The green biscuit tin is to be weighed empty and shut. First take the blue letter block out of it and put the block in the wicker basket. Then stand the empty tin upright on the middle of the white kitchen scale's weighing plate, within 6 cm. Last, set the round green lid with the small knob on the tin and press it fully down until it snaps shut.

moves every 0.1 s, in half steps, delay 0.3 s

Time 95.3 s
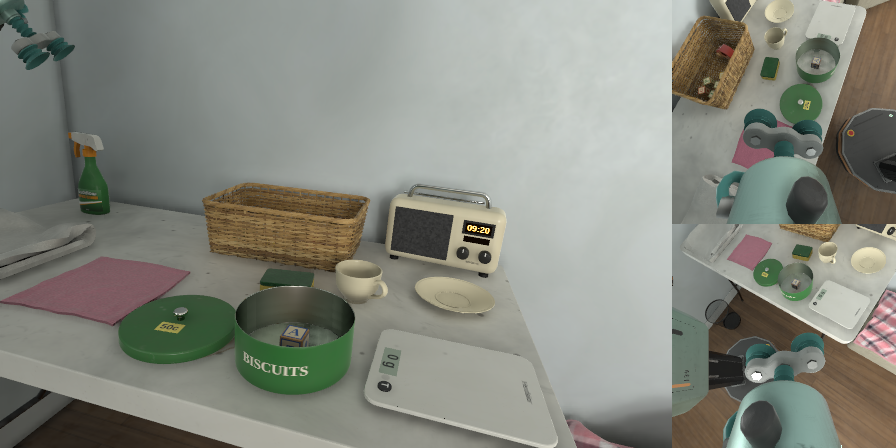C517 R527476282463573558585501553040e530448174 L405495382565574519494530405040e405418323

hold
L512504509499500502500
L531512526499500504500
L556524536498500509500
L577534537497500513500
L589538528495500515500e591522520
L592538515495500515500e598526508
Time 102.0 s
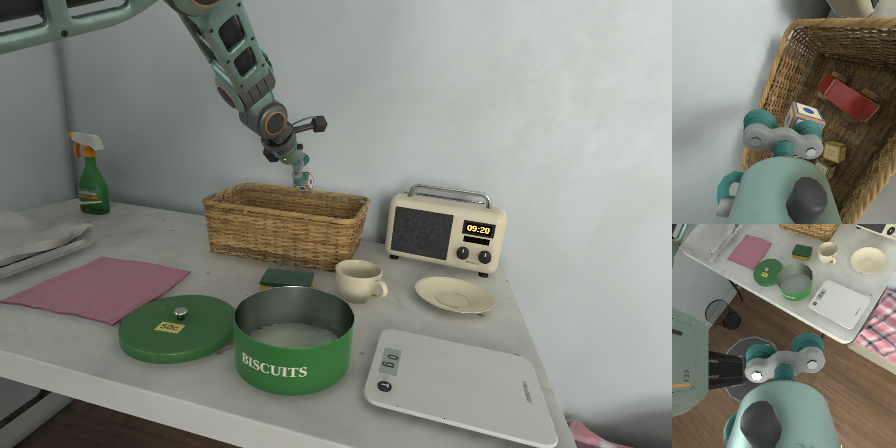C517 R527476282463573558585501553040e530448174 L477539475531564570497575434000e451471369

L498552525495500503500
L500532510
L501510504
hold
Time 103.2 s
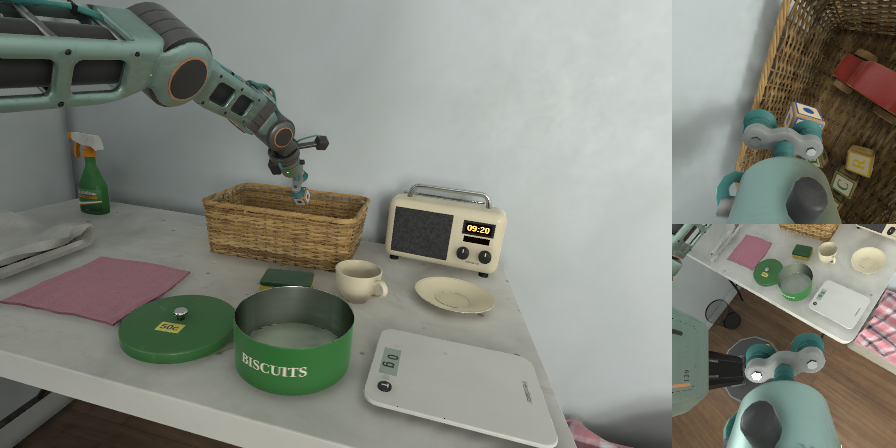C517 R527476282463573558585501553040e530448174 L475550488526572564494567426000e440492382

L501540504
L501564504
L501580504508500498500
L499576504
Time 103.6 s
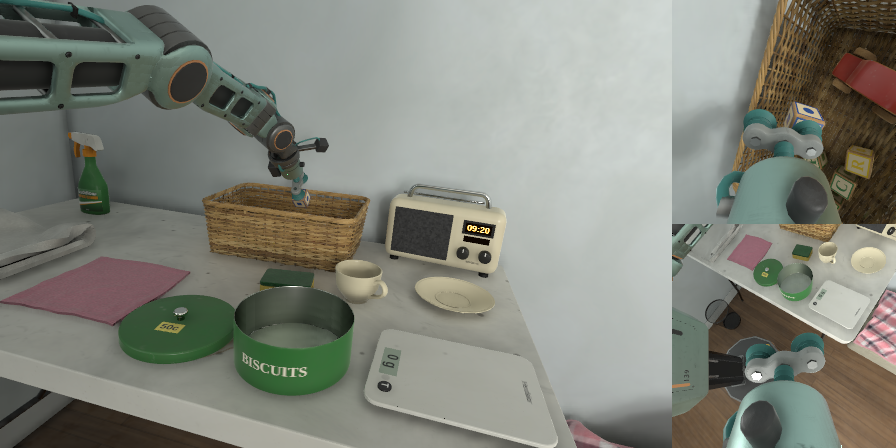C517 R527476282463573558585501553040e530448174 L475554488526572564493567426000e440494382

L499560504
L501542504
L502532501
L501522504
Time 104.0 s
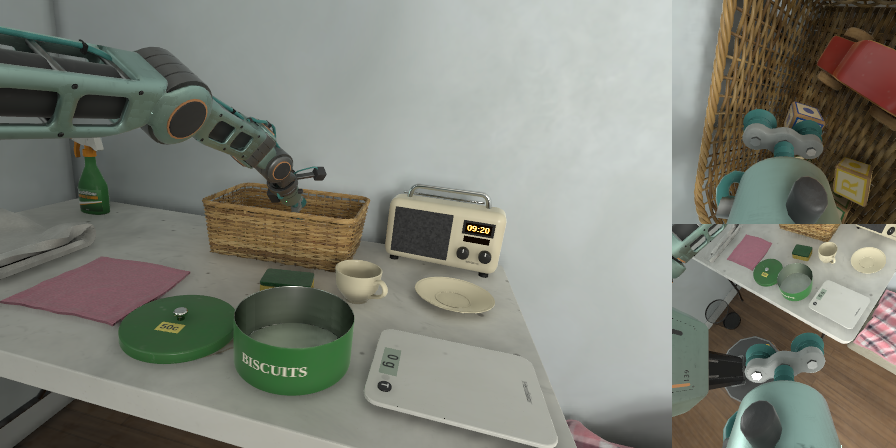C517 R527476282463573558585501553040e530448174 L475570488526572565493568427000e439506384

L501510504
hold
hold
hold
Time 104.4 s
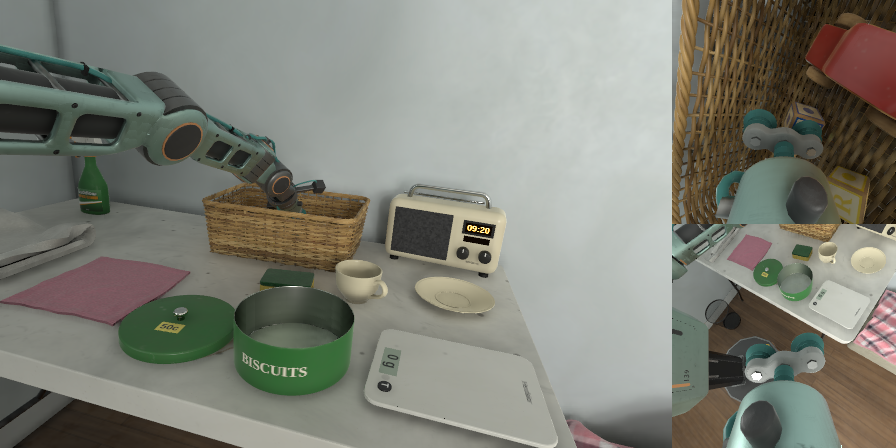C517 R527476282463573558585501553040e530448174 L475574488526572565493568427000e438511384

L501502504498498500530
hold
hold
L501502504506500499500
hold
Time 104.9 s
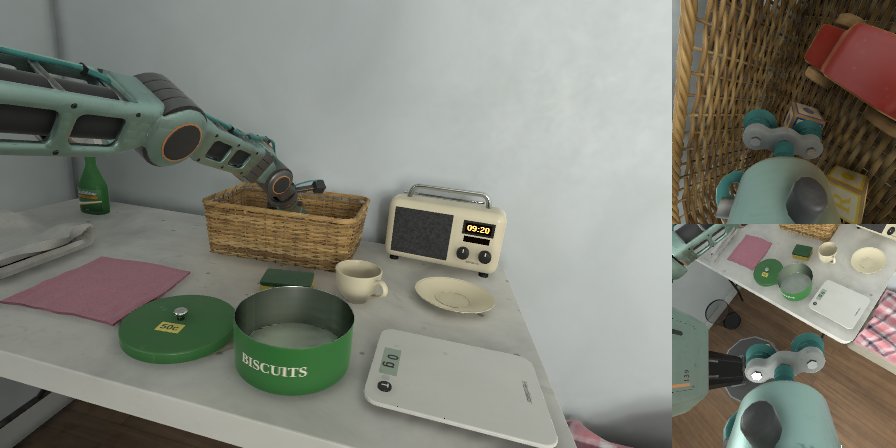C517 R527476282463573558585501553040e530448174 L475574488525574563493566425000e436513384

hold
L500488502
L500470502
L502446500
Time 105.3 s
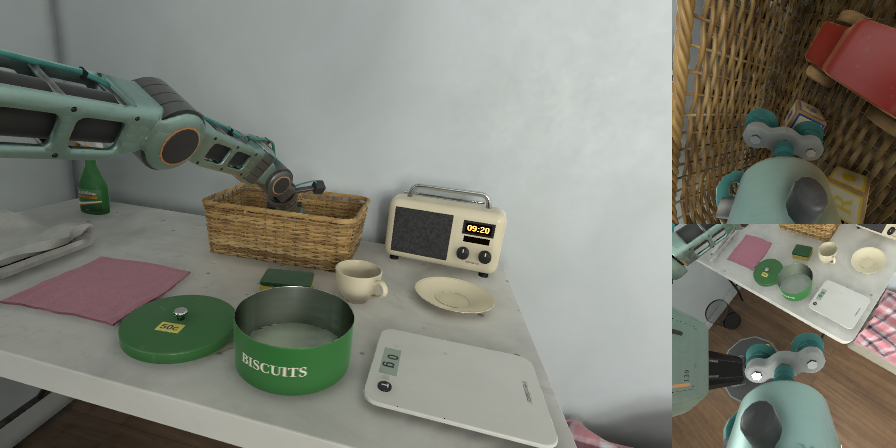C517 R527476282463573558585501553040e530448174 L475575488526572564493568427040e437512384

L501420498e517434492
L500406492502500500500e525416484
L502402481504500499500e532400472
L505414460509502496500e548390452
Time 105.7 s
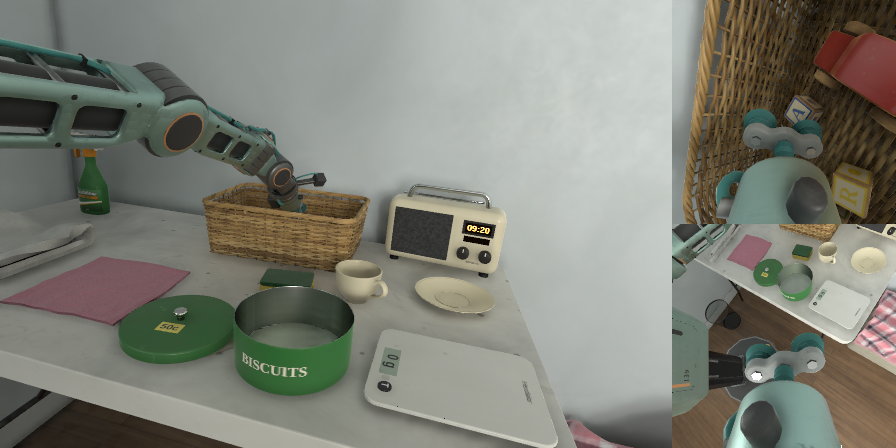C517 R527476283463573558585501553040e530448174 L476566488526572564494568427040e439502383

L508438430515502492500e562390432
L509462409516502490500e564406421
L509482399514504490500e556428423
L510496395510506489500e545442428
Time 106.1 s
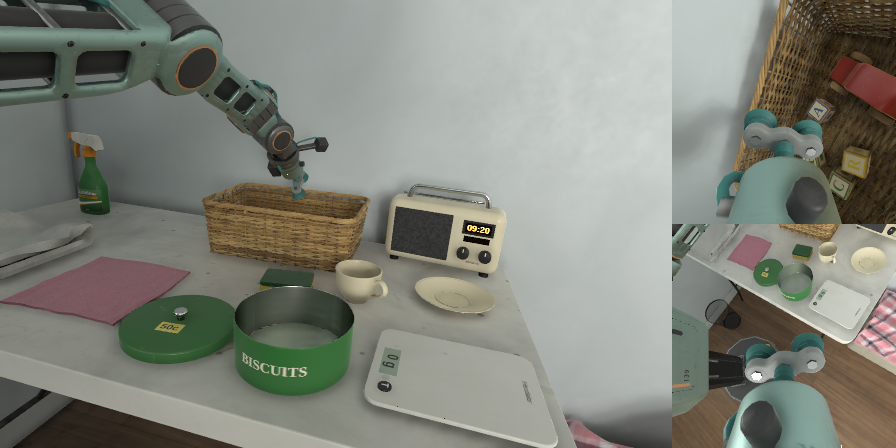C517 R527476283463573558585501553040e530448174 L476547482529567568495572431040e450479373

L510502395503506493500
L512504392491506498500
L514504392482506504500
L514504392475506508500e513456441
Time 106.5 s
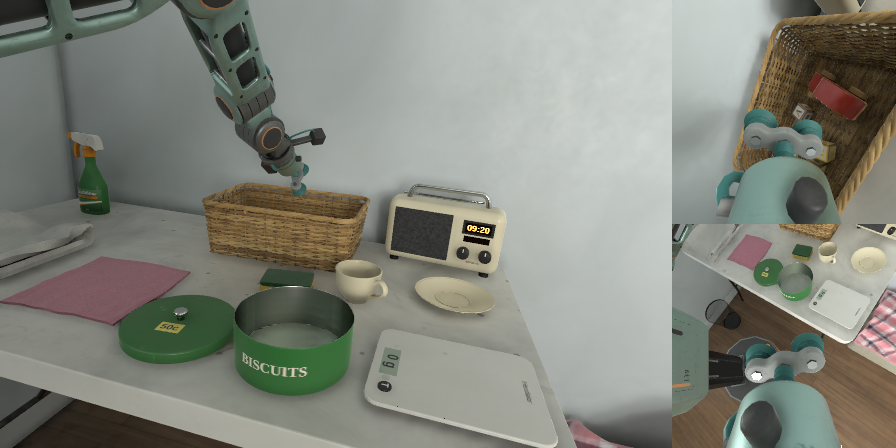C517 R527476282463573558585501553040e530448174 L478543459536558573499578438040e459464357

L514504392469506509500e509460442
L512504394466506512500e504460446
L513504396464506515500e500464449
L513504396463506517500e501468451
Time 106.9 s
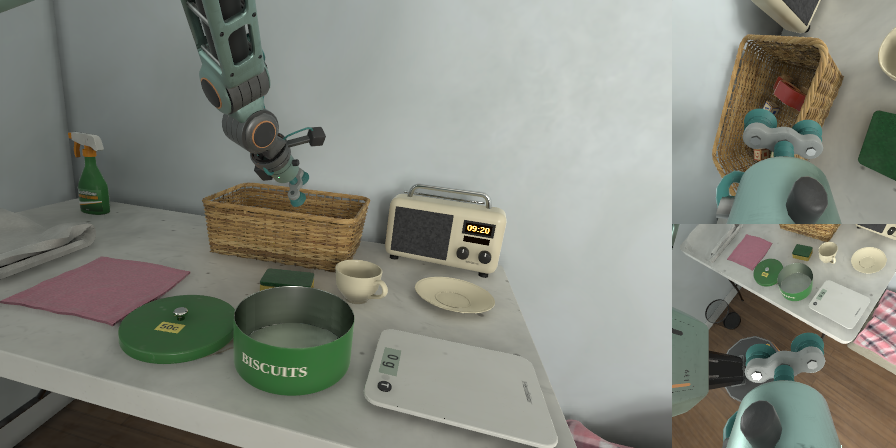C517 R527476282463573558585501553040e530448174 L480543435537568563494569428040e462454343

L513504398463506519500
L513504400465506518500
L513510398465506518500
L513516398468504520500
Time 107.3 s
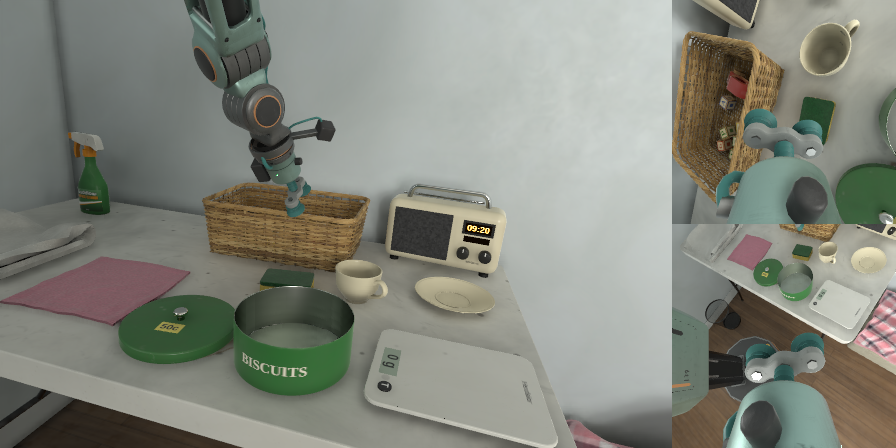C517 R527476282463573558585501553040e530448174 L482543413530585542484548414040e462446332

L513524396468504522500
L514538402471504523500e505500485
L512558413474504522500e500504510
L509568434478502520500e511518520
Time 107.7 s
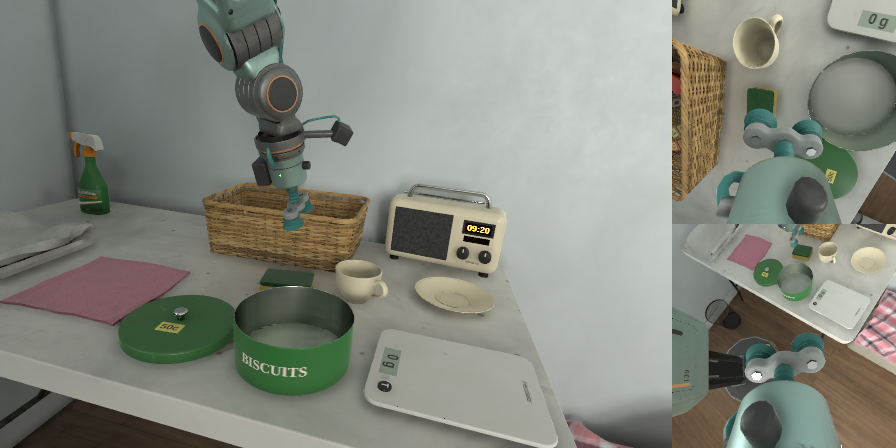C517 R527476282463573558585501553040e530448174 L484545391518596520476524406040e463443323

L503566462485502516500
L502552483490502511500
L503526493
hold
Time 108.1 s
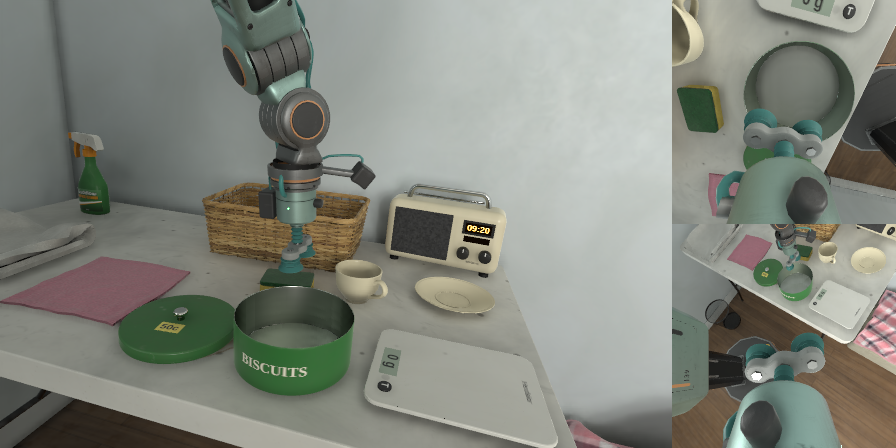C517 R527476282463573558585501553040e530448174 L486557374503600503472504404040e465447325

hold
hold
L500524500
L500554500
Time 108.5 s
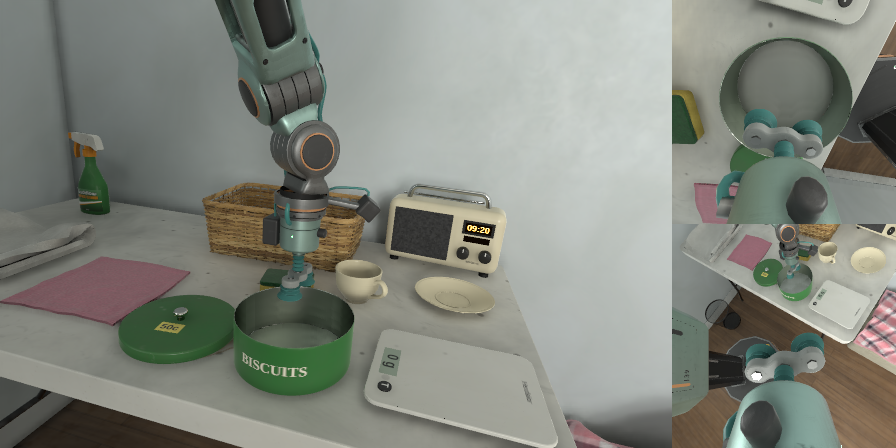C517 R527476282463573558585501553040e530448174 L486562373500600500472500404040e467449327

L498578499
L498590499500500500460
L500580498
L499562496e522548513
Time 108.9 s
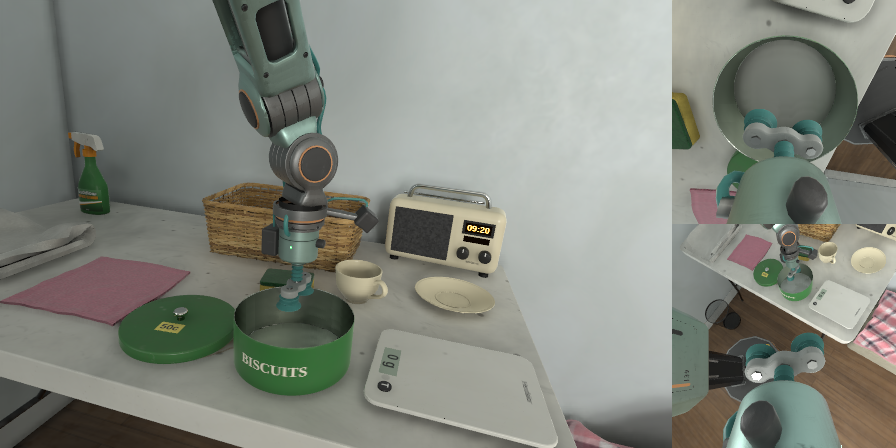C517 R527476282463573558585501553040e530448174 L486570372500600500471500404040e470456331

L498542499e516534507
L498528499
L500514500
hold
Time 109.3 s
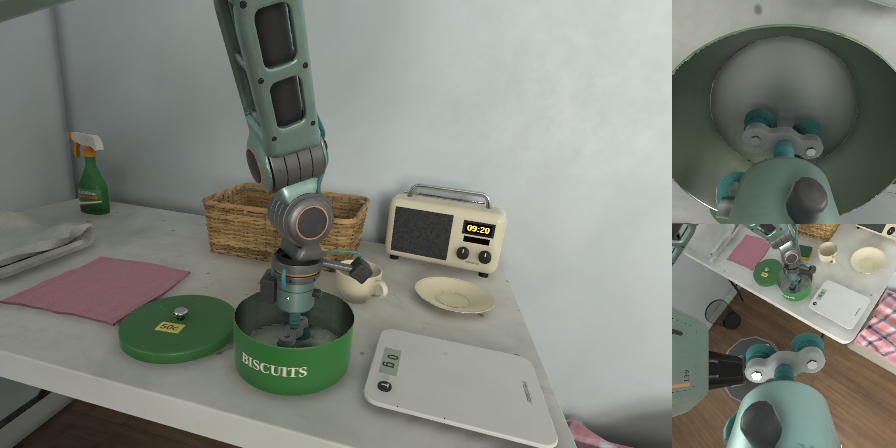C517 R527476282463573558585501553040e530448174 L485586372499600500471499404000e475467335

hold
hold
L500480500
L502448500
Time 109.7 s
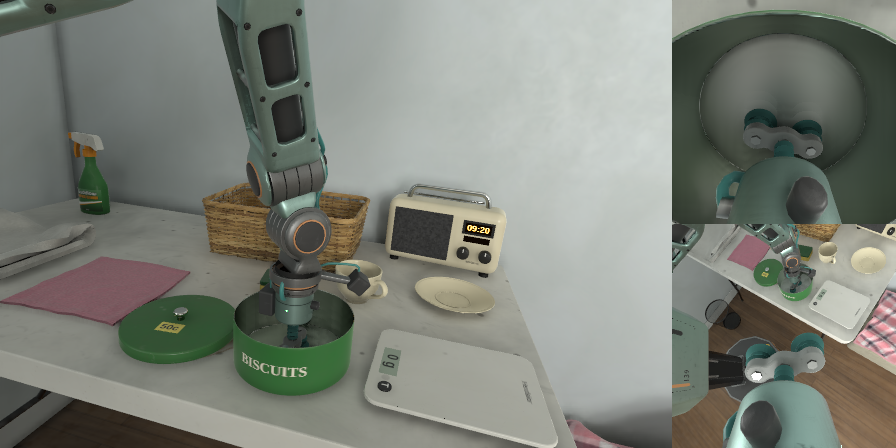C517 R527476282463573558585501553040e530448174 L485588372500600500471500404000e475468335

L512416497
L525402494
L553414488
L580438483e487472480
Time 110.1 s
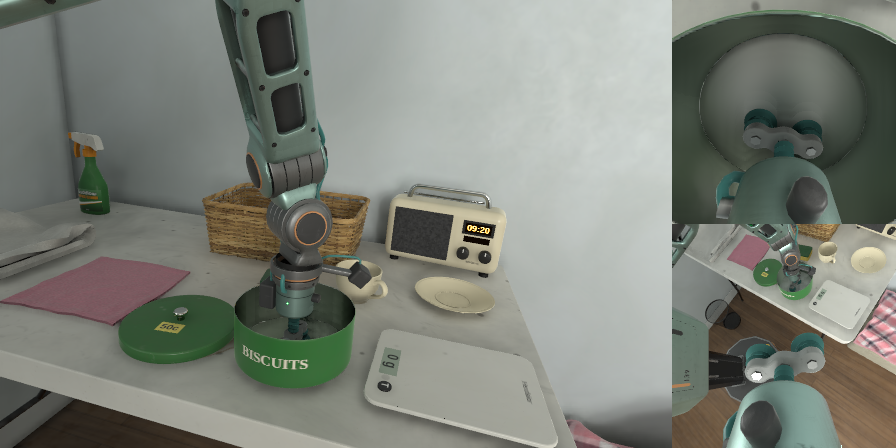C517 R527476283463573558585501553040e530448174 L486581372500600500472500404000e472460332

L598466481e501496494
L604486480e510514506
R500500500 L606496479e513526513
L606498479
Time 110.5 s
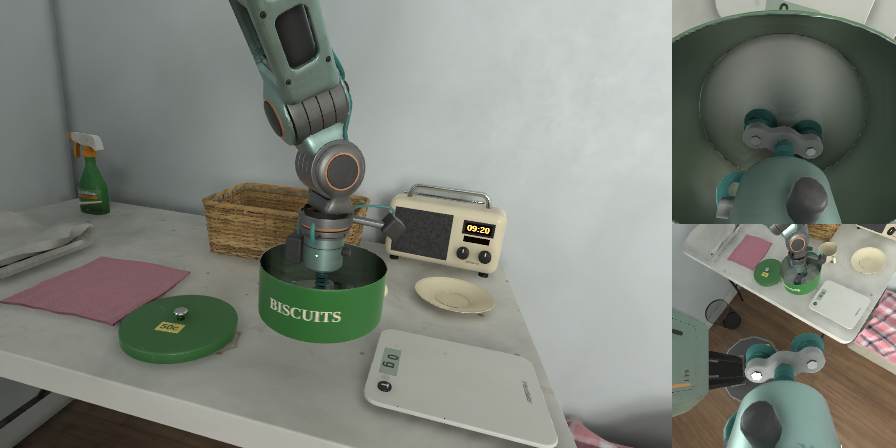C517 R527476282463573558585501553040e530448174 L499565369499600500472500404000e470453327

L604502478
L604510478e526554512
L594532480
L578552484
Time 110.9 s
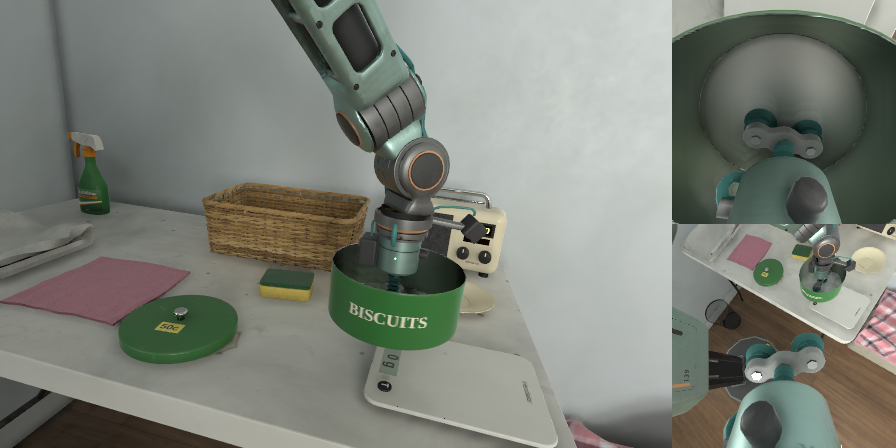C517 R527476282463573558585501553040e530448174 L523564364499600500472500404000e475462329

L551560490
L523556494
L505534497
L500510500
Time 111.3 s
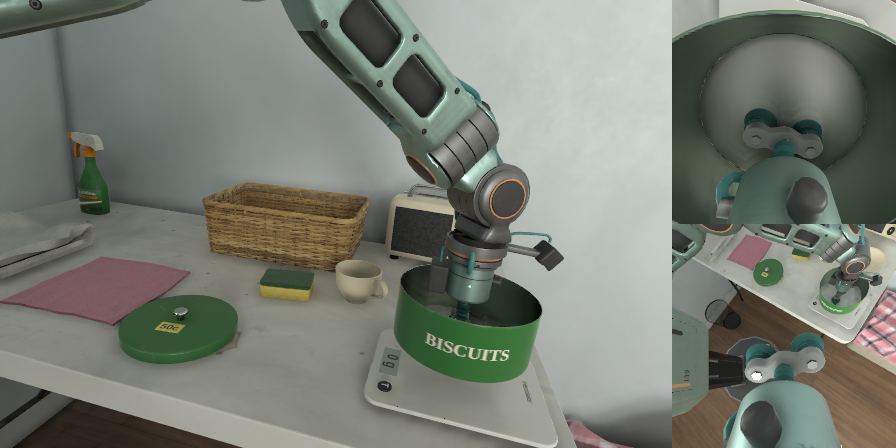C517 R527476282463573558585501553040e530448174 L542573360499600500472499404000e481478332

hold
hold
L500510500
L500522500
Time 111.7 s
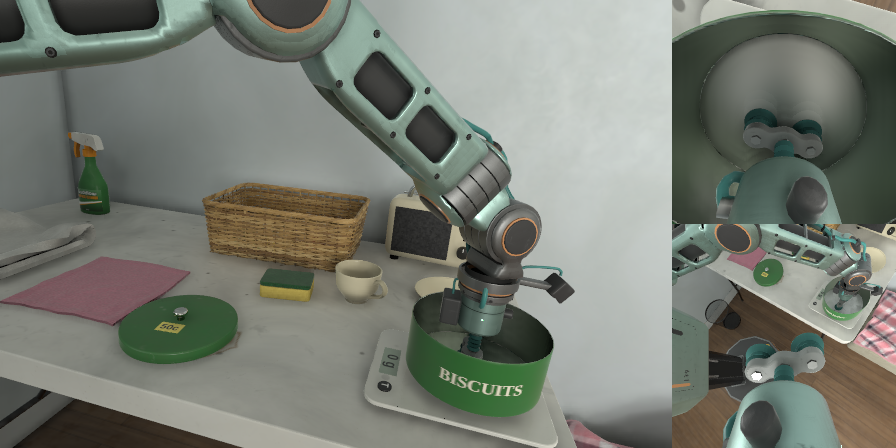C517 R527476282463573558585501553040e530448174 L544579359499600500472500404000e482482332

L500524500
L498518500
L498508500
hold
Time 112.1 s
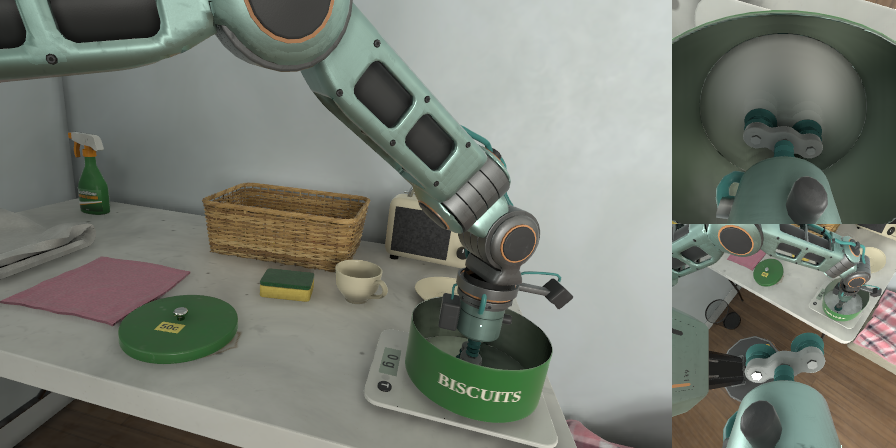C517 R527476282463573558585501553040e530448174 L544582359499600500471500404000e483486333

L500506500
hold
L500508500500500498530
hold
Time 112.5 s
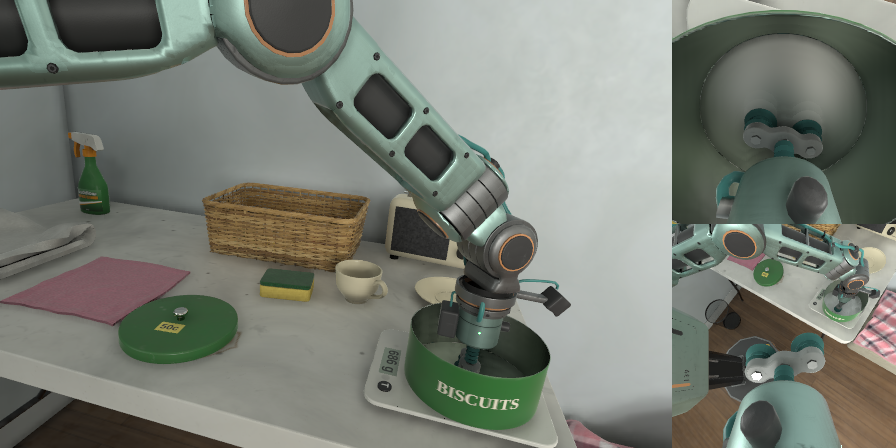C517 R527476282463573558585501553040e530448174 L544583359499600500472500404000e483486333

hold
hold
L500498500
L498482500
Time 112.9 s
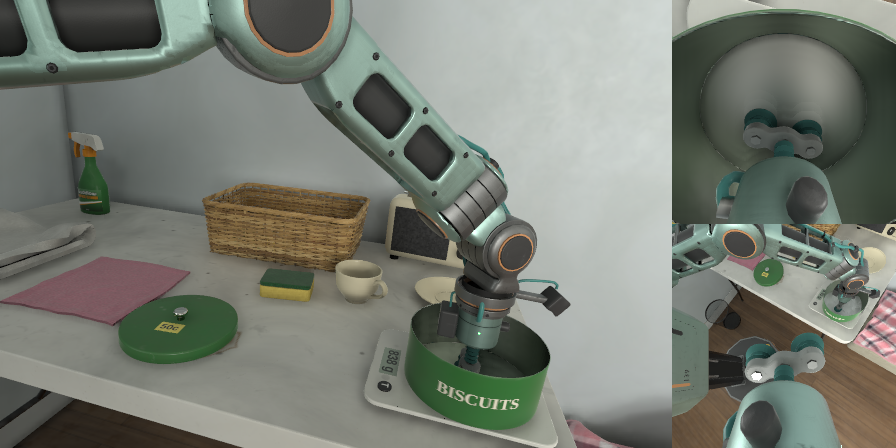C517 R527476282463573558585501553040e530448174 L544584359500600500472500404040e483486333

L498462500
L500436500
L500416500
L496404501503498495500
